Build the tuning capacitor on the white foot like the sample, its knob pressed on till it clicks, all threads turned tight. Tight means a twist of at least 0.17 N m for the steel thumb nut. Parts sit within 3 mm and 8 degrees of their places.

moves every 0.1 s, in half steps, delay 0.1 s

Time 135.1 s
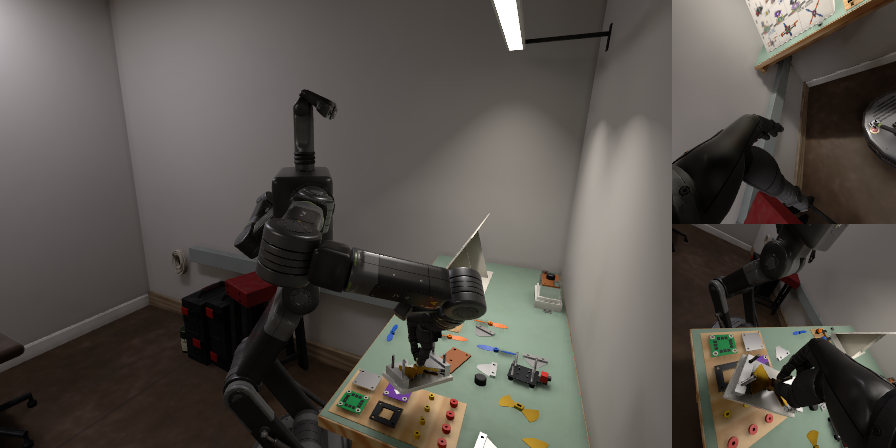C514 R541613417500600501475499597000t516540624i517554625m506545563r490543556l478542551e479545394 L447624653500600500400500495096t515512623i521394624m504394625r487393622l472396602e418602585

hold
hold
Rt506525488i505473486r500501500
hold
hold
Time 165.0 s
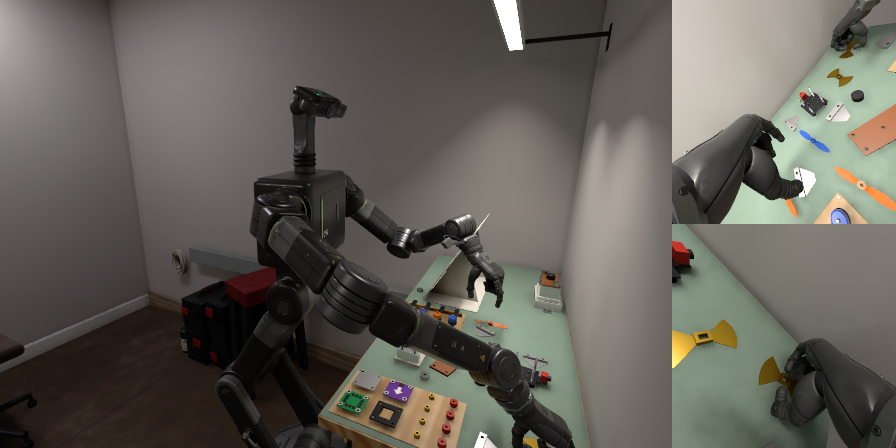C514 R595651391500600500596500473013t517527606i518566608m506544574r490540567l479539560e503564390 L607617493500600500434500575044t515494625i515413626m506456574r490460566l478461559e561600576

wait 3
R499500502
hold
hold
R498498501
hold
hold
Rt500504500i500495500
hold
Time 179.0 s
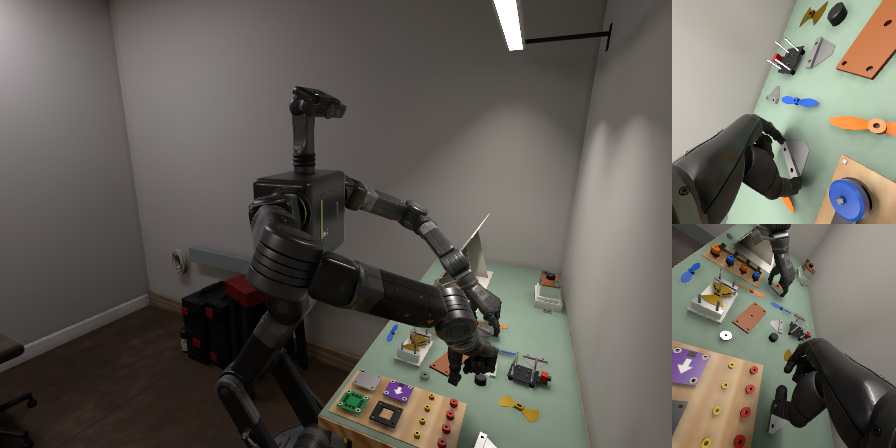C514 R563622412500600500573500568010t518529606i517565608m506544574r490540566l479539560e478544378 L615646501525596515447500585038t514490624i515419626m506456567r490459560l478459554e573574587

Le519454485
L499498504
L497486503
L493468502500498500500
L477442493500484500500
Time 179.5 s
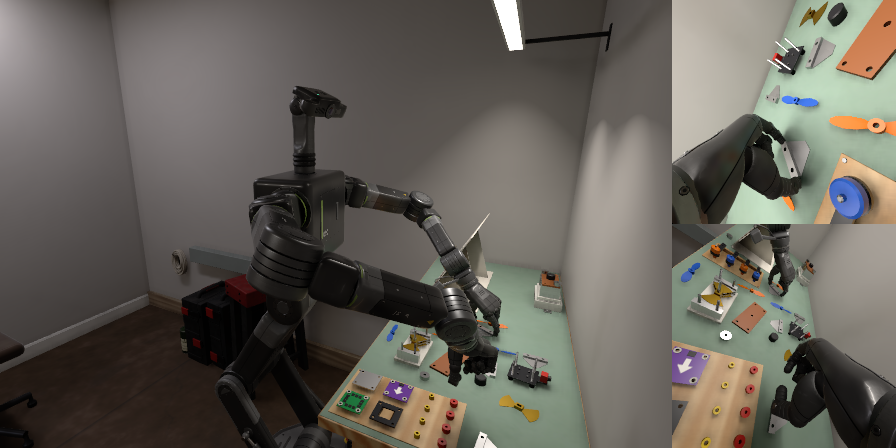C514 R563622412500600500573500568010t518529606i517565608m506544574r490540566l479539560e478544378 L614644502525596515447500585037t515490624i515419626m506456567r490459560l478459554e576567586

L448424479500460500500e511484476
L414412467500436500500e518490445
L392408462501422498500e521496412
L375410464502420499500e521494385
L366420465502426501500e516492373
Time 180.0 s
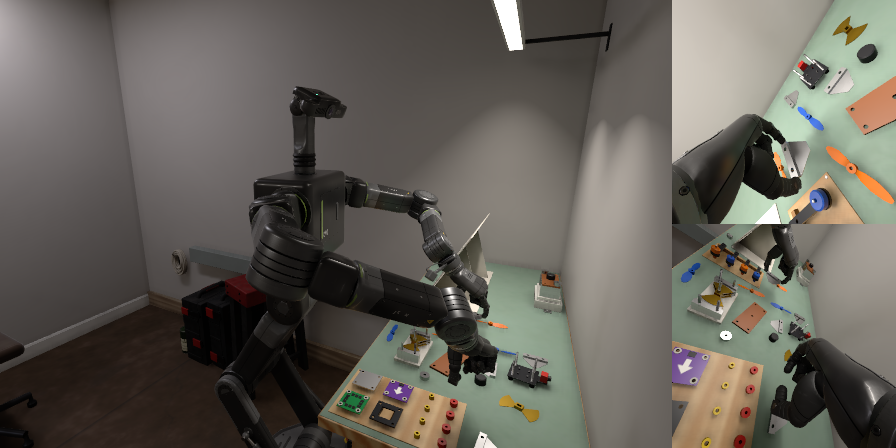C514 R563622412500600500573500568010t518529606i517565608m506544574r490540566l479539560e478544378 L595625495515596525414500550037t515490624i515419626m506456567r490459560l478459554e579565573

L358438467502446501500e511472368
L353466468502474501500e504454372
L367500470502508499500e497442387
L395536474502536501500e493466423
L430556482502544501500e493496458
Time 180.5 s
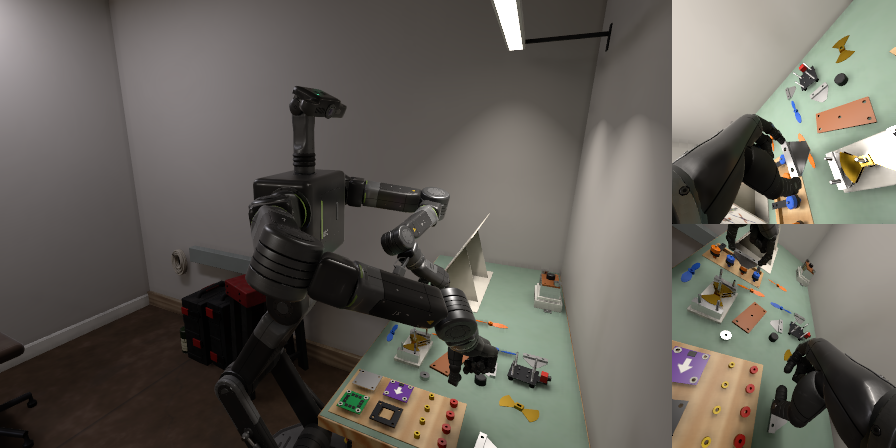C514 R563622411500600500573500568010t518529606i517565608m506544574r490540566l479539560e478544378 L564620487512596527408501538037t515490624i515419626m506456567r490459560l478459554e580556547

L463556491501532502500e494520484
L486540498499516502500e497516495
Le498510499
L498504501
hold
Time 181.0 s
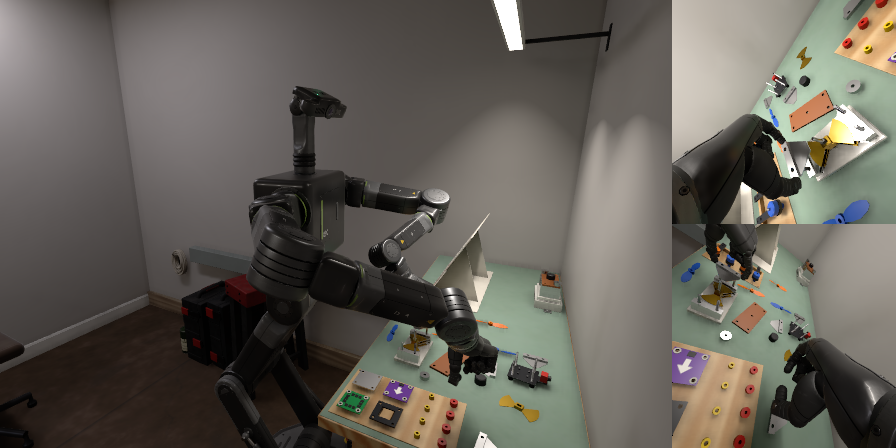C514 R563622412500600500573500568010t518529606i517565608m506544574r490540566l479539560e478543378 L560629486515596525414500551037t515490624i515419626m506456567r490459560l478459554e579559545

hold
L499498502
L502500501
L502502501
L499504502
L499506504
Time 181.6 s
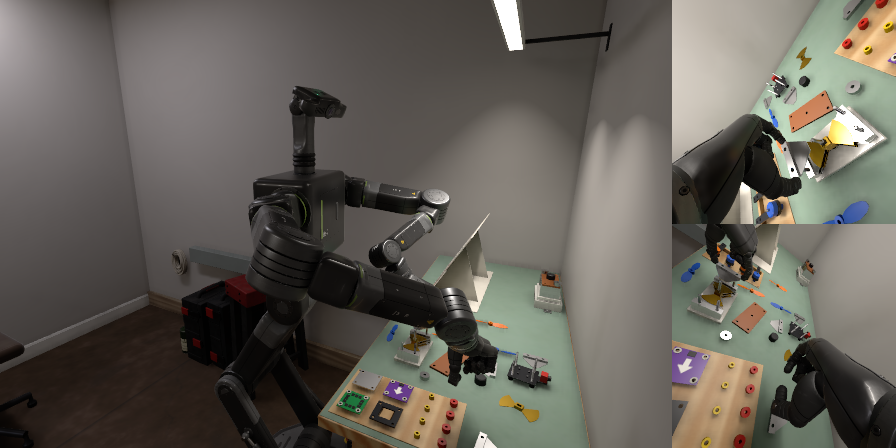C514 R563622412500600500573500568010t518529606i517565608m506544574r490540566l479539560e478544378 L560629485515596525414500551037t515490624i515419626m506456567r490459560l478459554e579559545

L499508502
L499508502
L498508501
L497508503
L499508502
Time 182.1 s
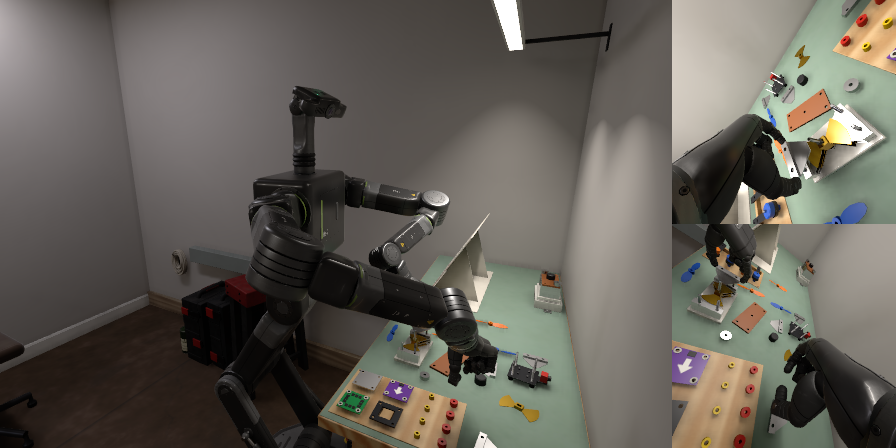C514 R563622412500600500573500568010t518529606i517565608m506544574r490540566l479539560e478544378 L560631485515596525414500551037t515490624i515419626m506456567r490459560l478459554e579561545

L499510502
L499514502
L499520504
L499522504
L499516502
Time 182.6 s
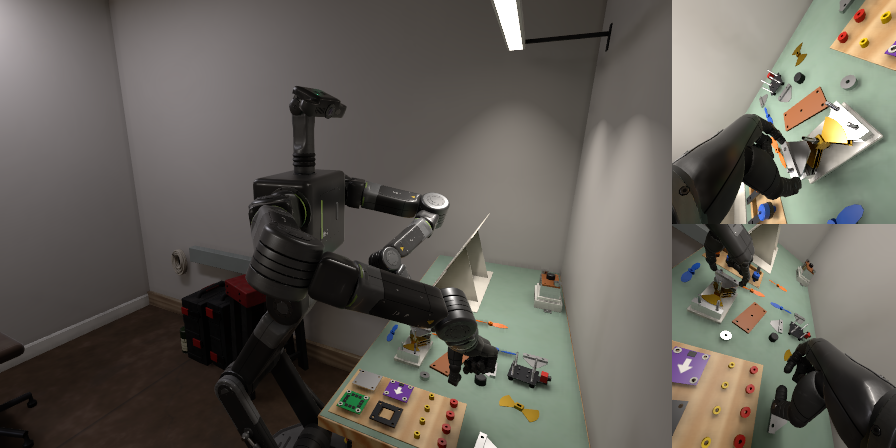C514 R563622412500600500573500568010t518529606i517565608m506544574r490540566l479539560e478544378 L560635485515596525414500551037t515490624i515419626m506456567r490459560l478459554e578563545

L498508501
hold
hold
hold
Rt500499502i500502502
Rt500494509i498509511
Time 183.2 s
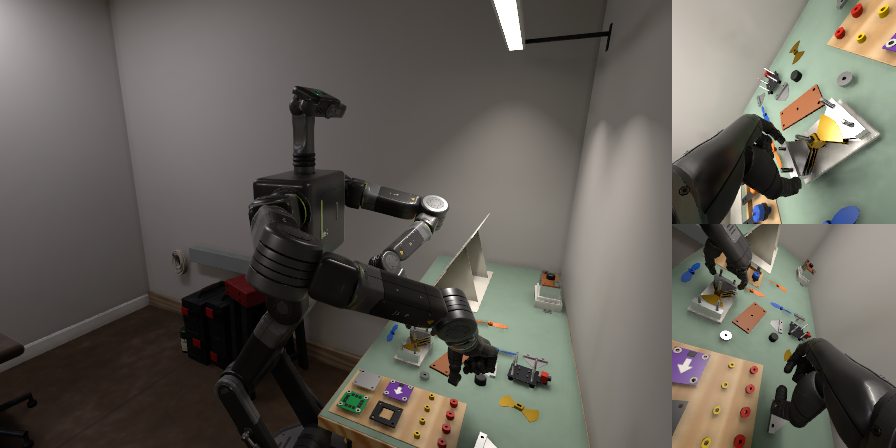C514 R563622412500600500573500568011t518528606i517565609m506544574r490540566l479539560e478544378 L560637485515596525414500551037t515490624i515419626m506456567r490459560l478459554e578564545

Rt500480517i497524516
Rt499467516i498532513
Rt500470509i500526505
Rt498479500i501514500
Rt498490498i501507499
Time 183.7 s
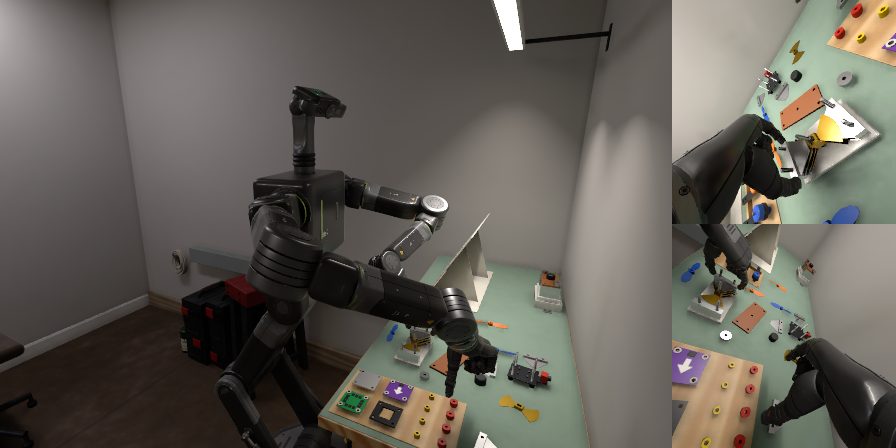C514 R563622412500600500573500568067t517491624i515603625m506544574r490540566l479539560e478544378 L560637485515596525414500551037t515490624i515419626m506456567r490459560l478459554e578564545

hold
hold
R506508485500496500500t500507501i500495501 Lt501497500i500503500
R513520468500490500500t500513502i500489501 L499494502t499500500i500501500
R522544454500480500500t500514501i500488500 L499474502t500501500i500499500e503480497
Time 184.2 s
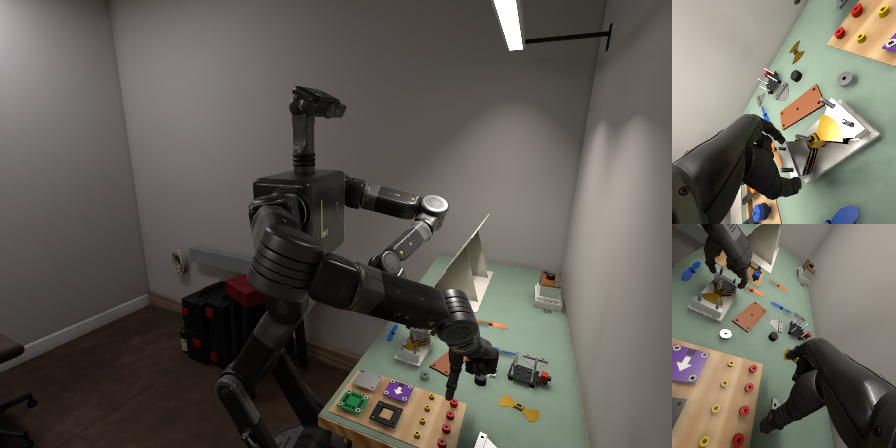C514 R564624409500600500571500570061t515494624i516597626m506544574r490540566l479539560e479545378 L560637485515596525414500551038t515490624i515418626m506456567r490459560l478459554e578564545

R526560453500474500500t500511500 L501450502t500502500i500498500
R520564454500476500500t499500500i499503499 L501434502t500503500i500497500
R512556460498482499500t500504500i500494500m500500499r500500499l500500499 L510436503500502500500i500495500m500500504r500500502l500501502
R503540468498490499500t500502500i500497500m500500501r501500500l500499500 L540448505495508503500m500500506l500501504
R500528479498494499500i500496500m499500500r500500499l500500499 L577462508490512507500m500500506e515458584
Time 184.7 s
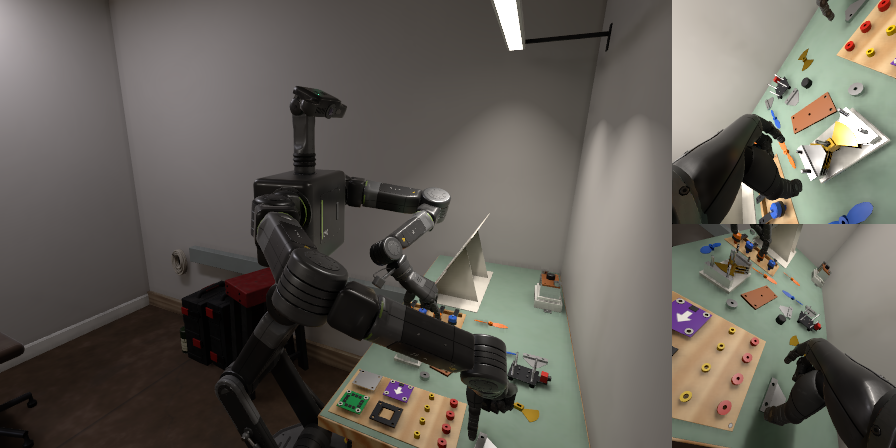C514 R568638398499600500559500581046t515505625i515587625m506544574r490540566l479539559e487556381 L563625485515596524415500553043t515493624i515414626m506456570r490459561l478460556e580556548

R500514492t500508500i500493500m500500498r500500498l500500498 L616474511482516511500r500500502l501501503e513460620
Rt500501500i499500500m500499500r499500500l500501500 L638482511477516516500m500500502r500500502l501500502e504468630
Rt500499500i500502500m500500501r500500501l500500501 L650484514474514517500r500500502e494482621
Ri500504500 L646482515477510516500r500500502l500500501e490488593
R498496499 L626478512482508513500e491486560
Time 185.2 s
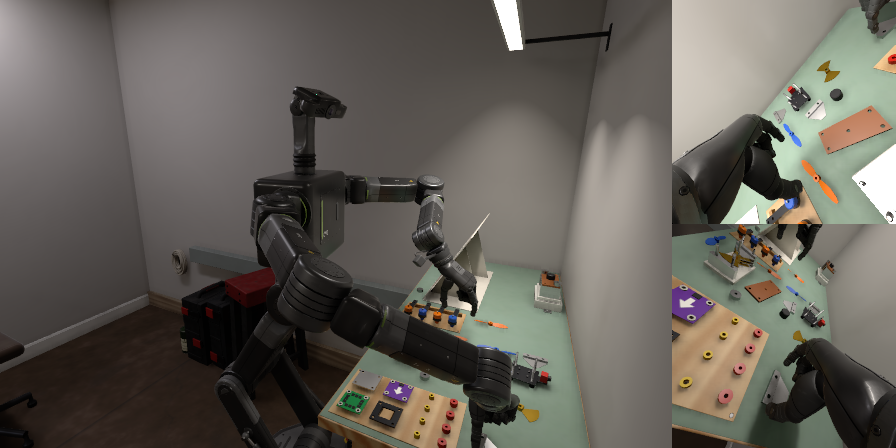C514 R568640397500600500558500582044t515506625i515588625m506544574r490540566l478539560e488558382 L596620487504600506422499563044t515494624i515413626m506456574r490459564l479461559e581549575

L604478509485506508500
L574482505490506505500r500501501
L550486506
L526490503r500501501
hold
